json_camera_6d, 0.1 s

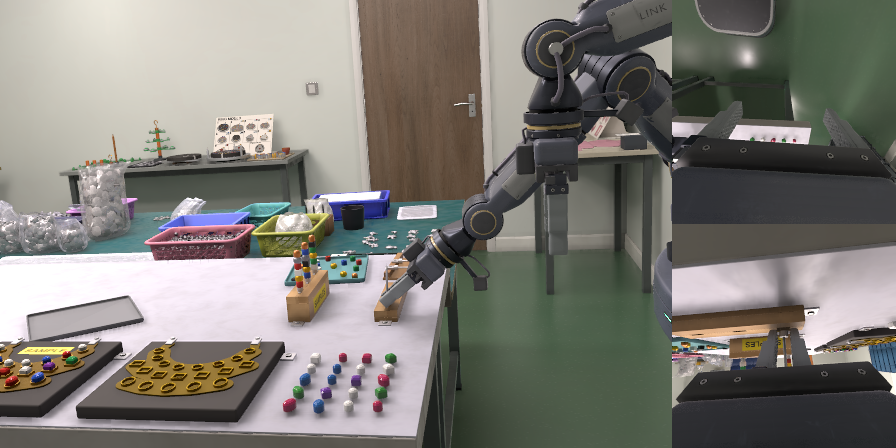R 95 132 1293, -70 65 30, -20 22 -95, 16. L 274 11 894, 8 97 21, -23 22 -95, 110. Base. Camera 1297, -8 -97 -21
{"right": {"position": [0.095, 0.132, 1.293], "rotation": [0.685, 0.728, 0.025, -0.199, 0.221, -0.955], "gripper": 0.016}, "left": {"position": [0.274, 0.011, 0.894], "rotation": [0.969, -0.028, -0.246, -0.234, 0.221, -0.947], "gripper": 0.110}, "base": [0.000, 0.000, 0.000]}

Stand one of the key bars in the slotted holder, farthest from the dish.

{"right": {"position": [0.095, 0.132, 1.293], "rotation": [0.687, 0.726, 0.026, -0.200, 0.223, -0.954], "gripper": 0.031}, "left": {"position": [0.274, 0.011, 0.894], "rotation": [0.969, -0.027, -0.246, -0.234, 0.220, -0.947], "gripper": 0.110}, "base": [0.000, 0.000, 0.000]}
